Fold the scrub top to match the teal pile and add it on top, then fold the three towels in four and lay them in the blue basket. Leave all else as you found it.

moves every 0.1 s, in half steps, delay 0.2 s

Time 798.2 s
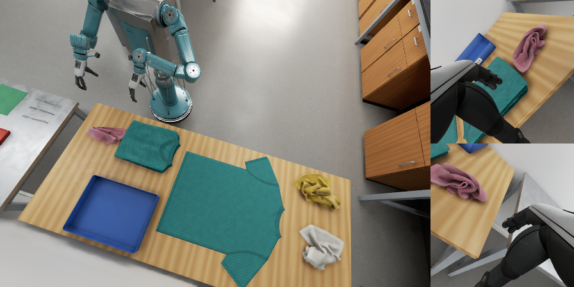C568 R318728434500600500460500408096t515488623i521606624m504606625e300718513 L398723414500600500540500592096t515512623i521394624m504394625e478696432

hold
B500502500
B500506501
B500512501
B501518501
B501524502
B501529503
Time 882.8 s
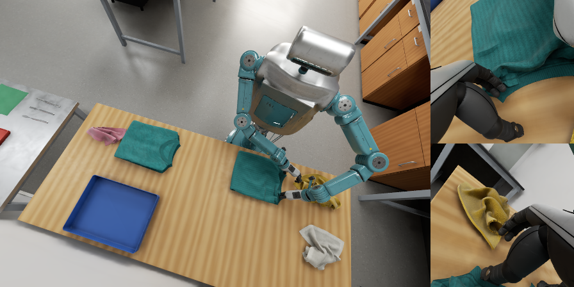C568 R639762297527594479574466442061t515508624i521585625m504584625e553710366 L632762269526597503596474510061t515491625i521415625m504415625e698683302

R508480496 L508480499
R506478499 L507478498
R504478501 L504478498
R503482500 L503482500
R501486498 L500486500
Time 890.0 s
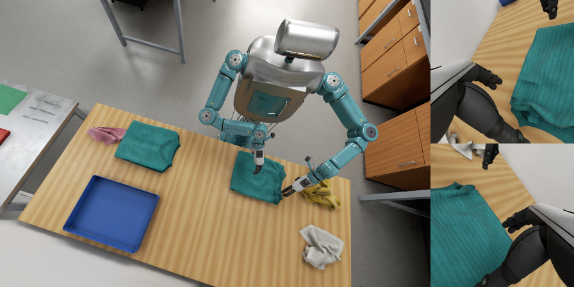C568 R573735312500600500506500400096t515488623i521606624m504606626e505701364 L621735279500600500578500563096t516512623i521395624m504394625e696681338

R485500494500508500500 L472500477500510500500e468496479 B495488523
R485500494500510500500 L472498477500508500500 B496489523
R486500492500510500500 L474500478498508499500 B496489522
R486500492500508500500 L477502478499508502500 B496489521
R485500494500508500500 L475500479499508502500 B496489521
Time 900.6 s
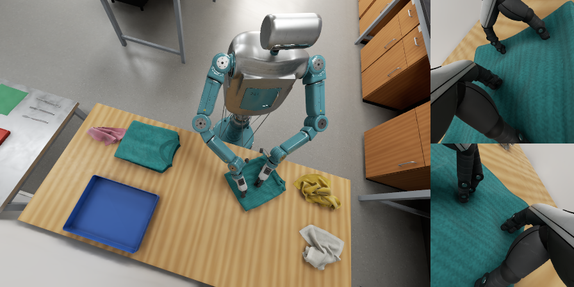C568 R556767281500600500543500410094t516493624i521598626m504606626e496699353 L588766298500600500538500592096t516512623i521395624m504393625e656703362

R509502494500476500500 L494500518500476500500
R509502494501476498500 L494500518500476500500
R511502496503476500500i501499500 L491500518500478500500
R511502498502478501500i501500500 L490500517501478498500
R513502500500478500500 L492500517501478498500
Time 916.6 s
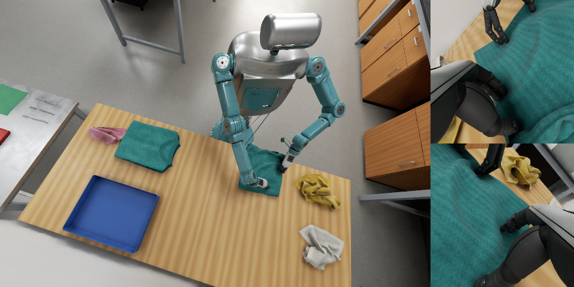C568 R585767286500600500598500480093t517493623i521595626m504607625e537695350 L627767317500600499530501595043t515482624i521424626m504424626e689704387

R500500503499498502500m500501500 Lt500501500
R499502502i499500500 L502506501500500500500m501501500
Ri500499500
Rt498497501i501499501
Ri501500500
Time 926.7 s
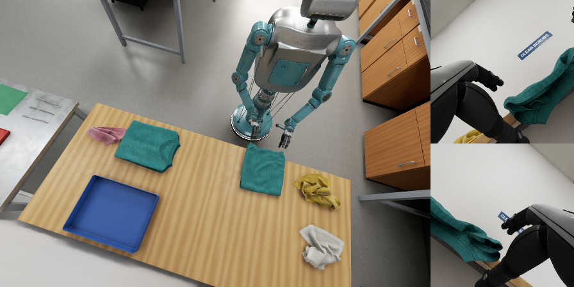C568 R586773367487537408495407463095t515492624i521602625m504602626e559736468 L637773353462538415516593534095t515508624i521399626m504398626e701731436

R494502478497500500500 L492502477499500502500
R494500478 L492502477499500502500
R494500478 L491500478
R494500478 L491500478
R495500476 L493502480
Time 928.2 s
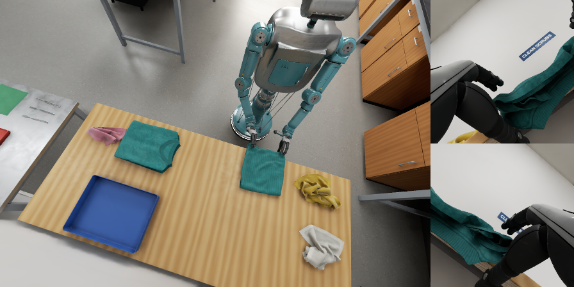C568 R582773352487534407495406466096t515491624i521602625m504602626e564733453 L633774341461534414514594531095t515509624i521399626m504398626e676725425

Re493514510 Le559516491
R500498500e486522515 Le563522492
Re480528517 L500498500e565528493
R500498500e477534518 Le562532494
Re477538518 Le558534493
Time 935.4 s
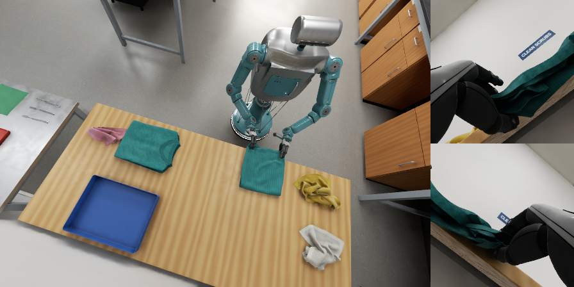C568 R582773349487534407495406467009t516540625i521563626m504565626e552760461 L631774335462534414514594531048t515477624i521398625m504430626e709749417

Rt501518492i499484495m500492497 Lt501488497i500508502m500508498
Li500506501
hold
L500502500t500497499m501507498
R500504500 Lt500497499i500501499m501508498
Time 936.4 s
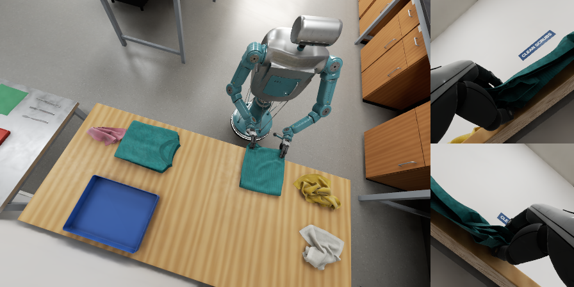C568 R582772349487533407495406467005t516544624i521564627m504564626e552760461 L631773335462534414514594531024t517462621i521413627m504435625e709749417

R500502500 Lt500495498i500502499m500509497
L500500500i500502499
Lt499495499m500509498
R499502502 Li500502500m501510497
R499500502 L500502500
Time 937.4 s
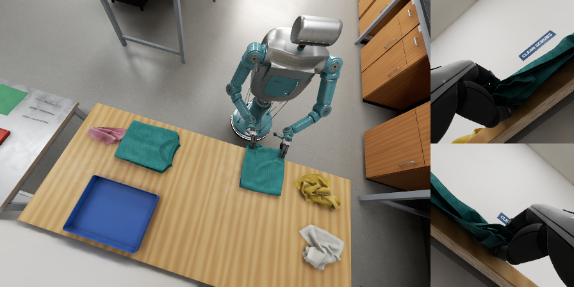C568 R582772349487534407495406467005t516544624i521563627m504564626e552760462 L631772335462534414514594531016t517459621i521418627m504437627e709749417

L500502500t500492498i500503499m500514496
R500500500 L500502500t500491497i500503499m501515495
R500498500 Lm501515495
Rt501515494 L500502500t500490497i500503500m501516495
hold
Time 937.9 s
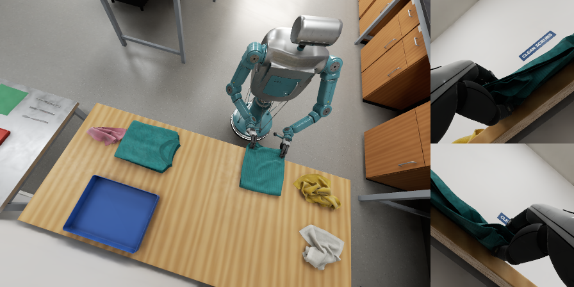C568 R582771349487534407495406466004t516544624i521563627m504564626e552760462 L631772335462534414514594531012t517457622i521422625m504438628e710749417

Lt500489496
R500500500 L500504500t500488496i500502500m501517494
R500498500 Li500502499m501518493
L500502500i500502499
Lt500487495i500502499m500519493
R500498497
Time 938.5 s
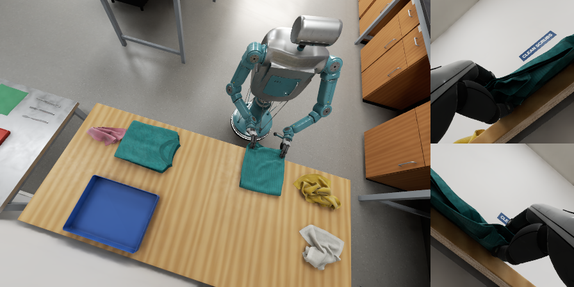C568 R582771349487534407495406466004t516544624i521563626m504564626e552760462 L631771335462534414514594531009t517456623i521426625m504439629e710749417

hold
Lt500487495i500502500m503519492
R500500500 L501504498
hold
Li500502500
Lt500487495m503520492
Li500503500
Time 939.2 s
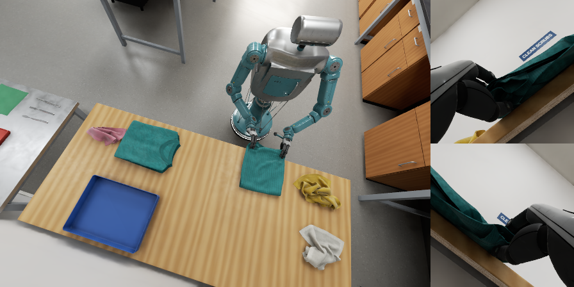C568 R582770349487534407495406466004t516544624i521563626m504564625e552760462 L631771335462534414514594531006t517454623i521427624m502440630e710749417

R500500500 L500502500
R500492500 L499496502t499486494
R500484503503500500500 L499488502503500500500i500503499
R500476503 L499478502504500498500
R499468502504500498500 L500470503507500498500
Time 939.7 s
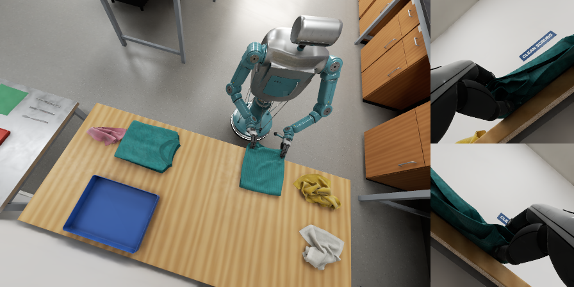C568 R582769349487534407495406466004t516544624i521563626m504564625e552760462 L631770335462534414514594531005t519455623i521428625m505440631e711749417

R500464500508500499500 L502466501507500498500
R501464498510500500500 L501464498510500497500
R499466494511500498500 L499464494511500496500
R498466493514500498500 L497464490512500494500t498485494
R497464490514500498500 L497464488514500495500
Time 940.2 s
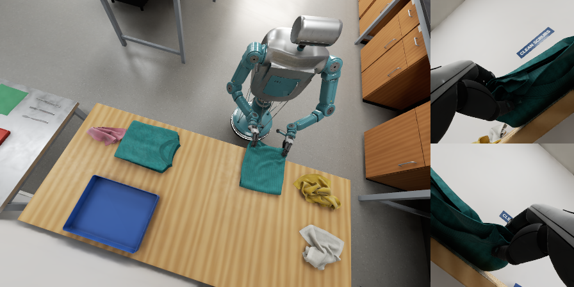C568 R582761349487541410494409459004t516544624i521562626m504563625e553761466 L631762335463542417517591538004t519455623i521428624m505442630e715747418

R497466488514500498500 L497466488514500495500
R496468485514500498500 L496466485512500494500e507476473
R495470484513500500500 L495470484512500494500
R495478486510500500500 L496476485511500496500
R497486490508500499500 L497484490508500496500
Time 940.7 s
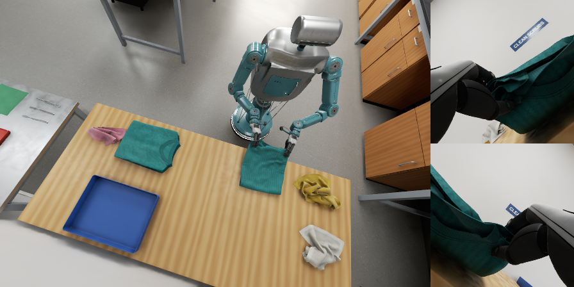C568 R581752346488553416492415448004t516543624i521562626m504563625e556761464 L630753332466553423522585548004t519454623i521428624m505441630e718744414

L499492494
R500498500
L500498500
hold
hold
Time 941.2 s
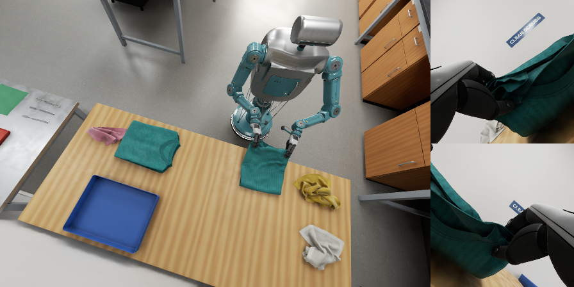C568 R580750344489557419492418443004t516543624i521562626m504563625e553760460 L630750330467558425524582552004t519454623i521428624m505441630e718740410

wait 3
R498492493503500500500 L498492493503500500500
R496480485507500500500 L495482486507500498500
R492468477511500498500 L494470478511500496500
R492462474514500498500 L493462472514500495500
R491458471516500499500 L493458470515500494500
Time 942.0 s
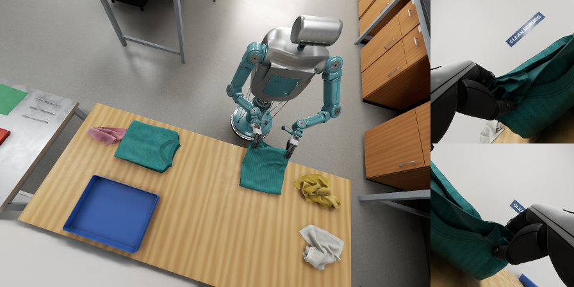C568 R580748343489559420492419442004t516543624i521562626m504563625e552759457 L629748329467559426525580554004t519454623i521428624m505441630e717739408

R491458471516500499500 L491458471515500494500
R491456471515500496500 L493456472515500494500
R490456473515500496500 L493456472515500494500
R492456474516500499500 L493456472515500494500e489444462
R492456474516500499500 L493456472515500494500e486442465
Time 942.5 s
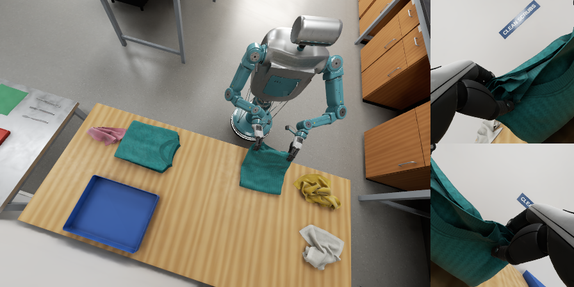C568 R578738335490570429490428431004t516543624i521562626m504563625e548753442 L627738321471570435529571564004t519455624i521428624m505442630e715727398

R493456472517500498500 L493454472515500494500e484444468
R493454472518500496500 L492454474516500492500e481444471
R492454474520500497500 L492456474519500492500e477442473
R492454474520500497500 L492454474519500492500e473440475
R492454474520500497500i499486495 L493454475519500492500e469442477
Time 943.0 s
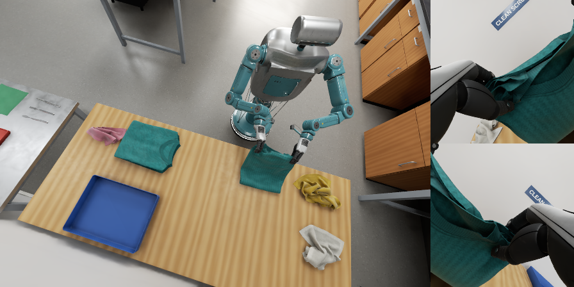C568 R576726328492580441489440421004t516543624i521562626m504563625e548744426 L625726314476581446533559573004t519455624i521428624m505442630e711712389

R492454474522500497500 L493454475519500492500e467442481
R493454475522500497500 L493452475519500492500
R495454476520500497500 L493452475519500492500
R493452475520500497500e503428455 L493452475519498492500
R495454476520500497500e494420461 L492454477519498492500
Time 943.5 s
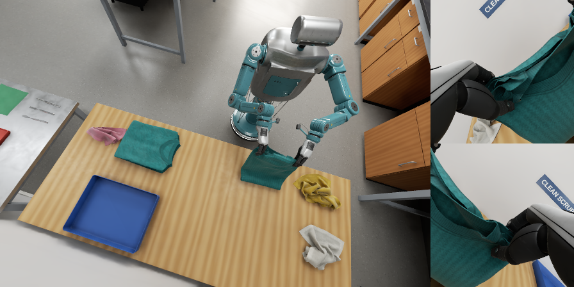C568 R574714322494591458487458410004t516543624i521561626m504563625e551729411 L623715308483591461538542582005t519455624i521428624m505442630e703697383

R493462482517500498500e493432472 L493462482515500494500
R496472489511500498500e496452482 L497474488511500496500
R499486494506500499500 L499486494
R500496497
hold
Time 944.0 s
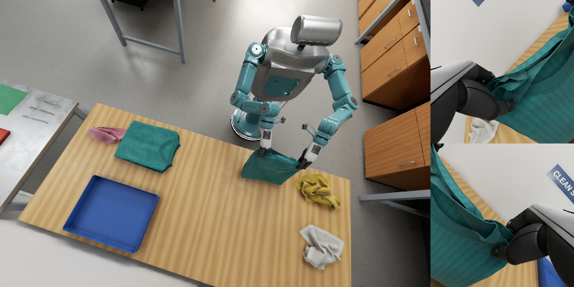C568 R573704317496596473486473405004t515542624i521561626m504562625e551711402 L622704303489596476540526588005t519455624i521428624m505442630e690684382

hold
hold
R500496500 L500496500
R499482502e509486502 L502482501e489498504
R500464503e515470506 L500464503e480490510
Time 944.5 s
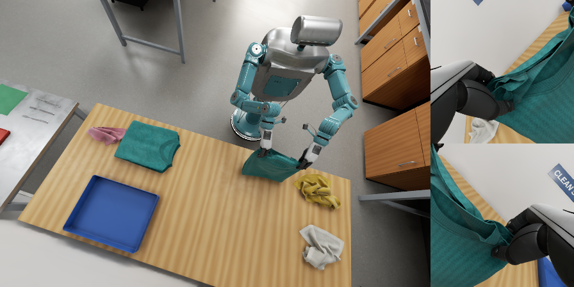C568 R572703317497596474486474404004t515542624i521561626m504562625e551711401 L622704303490597476540526588005t519455624i521428624m505442630e689684382

R502452504499500502500e518456509 L500452503e475478514
R500446503e517450508 L500446503e474468515
R500452500e514452508 L500452500e476466515
R498460499e511456508 L500460500e480466513
R500464500e511460508 L500466500498500499500e482466514
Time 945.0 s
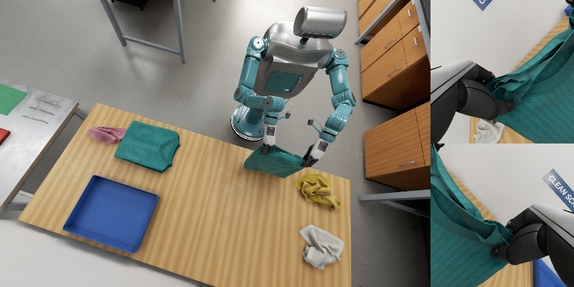C568 R573692317496596473487473405004t515542624i521561626m504562625e554702402 L622692303489596476540526588005t519455624i521428624m505442630e685679384

R500460500e511456508 L498460499e481460516
R500458500e511454508 L501460498e479458515
R498462499e513456510 L500462500e478458516
R498472499e513462510 L501470498e478462516
R501486498e511476508 L500484497e480476513
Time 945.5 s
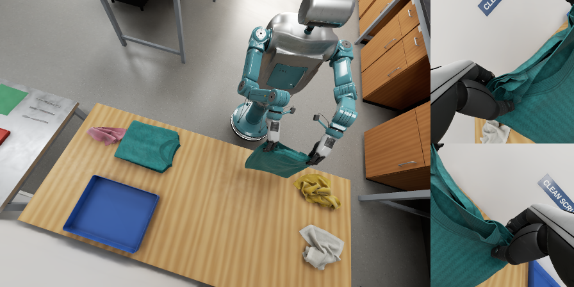C568 R572681317496596474486473405004t515542624i521561626m504562625e558689405 L622681303490596476540526588005t519455624i521428624m505442630e679669388

Re508492503 L498498499500500500500e489496504
hold
hold
R500494500500500500500
hold
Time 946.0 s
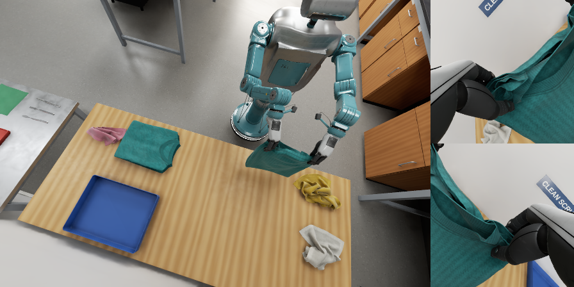C568 R572679317496596474486474405004t515542624i521561626m504562625e560684406 L622679303490597476540526588005t519455624i521428624m505442630e676665391

hold
hold
hold
hold
hold
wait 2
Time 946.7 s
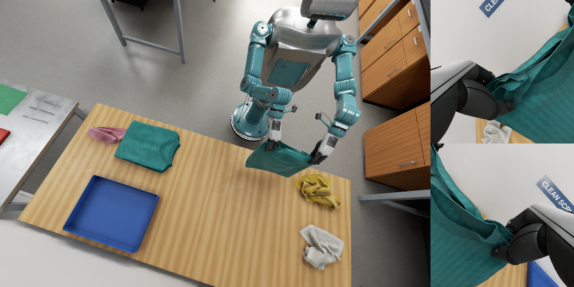C568 R572678317496596474486474404004t515542624i521561626m504562625e560684406 L622679303490596476540526588005t519455624i521428624m505442630e676664391

L500500500502500501500
hold
L500498500
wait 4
R495500504500496500500 L498498509501496498500
R491498508503492500500e480498503 L495498521501492498500
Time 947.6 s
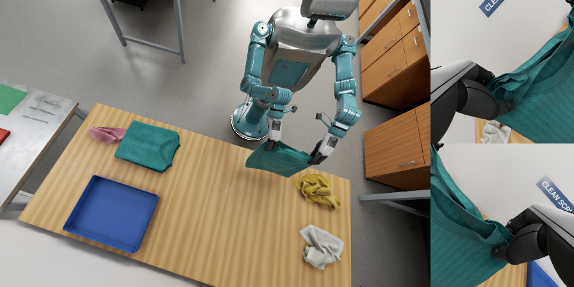C568 R572678317496596474486474405004t515542624i521561626m504562625e560684406 L622679303489597476540526588005t519455624i521428624m505442630e675664391

R486498512504488501500e472496504 L492498534503488500500e520516497
R482496514504486501500e469496505 L491500543504486501500e520514497
R484498515504484501500e470498507 L488498546506484499500
R484498515503484500500e467496508 L487498548504484498500
R482498517503484500500e468498509 L484498548504484498500
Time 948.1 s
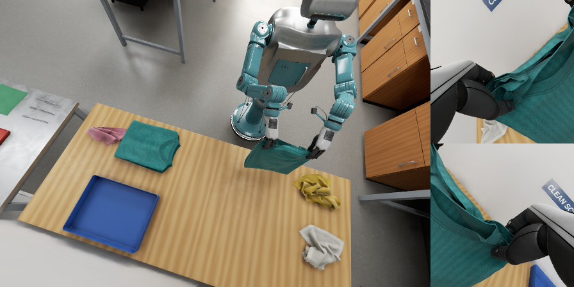C568 R570678320498597476496476403004t516542624i521561626m504562625e555683407 L620678311492597478531524592005t519455624i521428624m505442630e679667390

R484498518504484501500e471496509 L487498548506484499500
R486498519506484499500 L488496546506484499500
R486496519506484499500 L488496546506484499500
R486498519504484501500 L487498545506484499500e492496501
R488498519504484501500 L487498545506484499500e496486499
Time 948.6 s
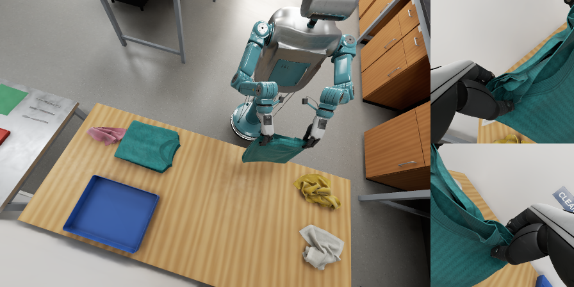C568 R566678324502598480511480403004t516542624i521561626m504562625e547683409 L617678323496598480517520597005t519455624i521428624m505442630e678670391

R488498519504484501500 L488498546504484498500e498482499
R488498519504484501500 L490496547504484498500e496480499
R490498520504484501500 L488498546506484499500e494478501
R491498518504484501500 L487498545504484501500e492476501
R491498518504484501500 L488498546504484501500e487474500
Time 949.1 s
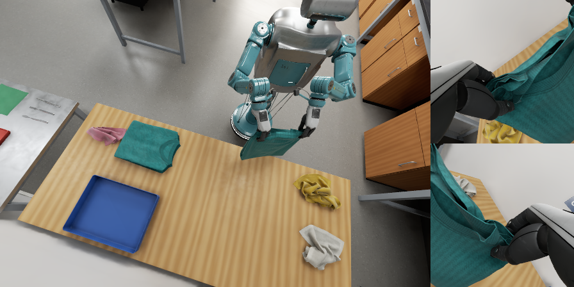C568 R562677330503599484525484405004t516542624i521561626m504562625e543683411 L614677336499599483502517599005t519455624i521428624m505442630e676668391

R493500520504484501500 L488498546506484499500e490478503
R493498520504486501500 L488498546506486499500e488476503
R493498522504488501500 L490498547504486501500e490476503
R495498524503488502500 L490496547504488501500e490476503
R495500524503488502500 L488498546504488501500e489478504
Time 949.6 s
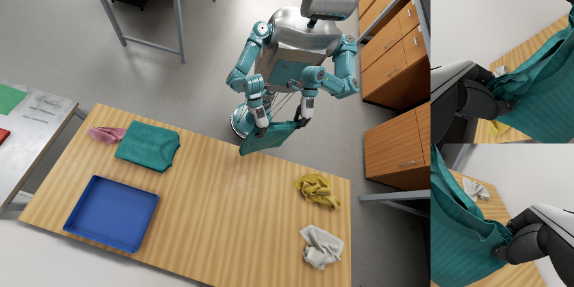C568 R560677335505599488539487409004t516542624i521561626m504562625e540682412 L610677349501599487488513598005t519455624i521428624m505442630e674662391

R496498522503488502500 L488498546504488501500e486466505
R495498524503488502500 L487498548504488501500e492454507
R497498525503488502500 L490498547504488501500e488450509
R498498526503488502500 L490496547504488501500e492450511
R498500526504488501500 L490498547504488501500e486452512
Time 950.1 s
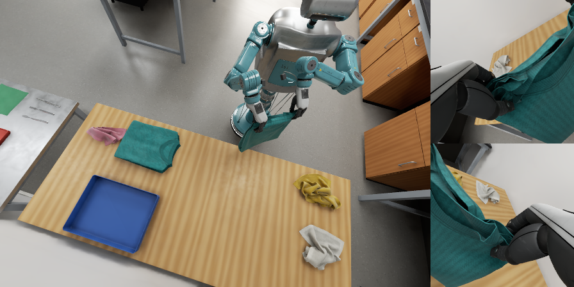C568 R559677342504600491549491413004t517542625i521561626m504562625e538683414 L607677362501600490476510597005t519455624i521428624m505442630e671653392

R498498526504486501500e482496511 L489498544504488501500e484458515
R498498526503486502500e476492512 L489498544504486501500e482462517
R499498529503488502500e478496513 L490498547504486501500e481464518
R499498529503488502500e478496513 L490498547504488501500e481466518
R501500528503488502500e474494515 L490498547504488501500e481470518
